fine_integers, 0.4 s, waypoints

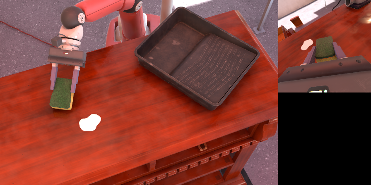R 568 -231 1058, 86 -14 -49, -16 -99 0, 54. Camera 1280 -29 2186, -52 3 -85, 2 100 2
56822,-23123,105823,26357,-2126,15399,5358

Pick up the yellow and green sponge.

56616,-23030,102715,26178,-2097,15643,6494
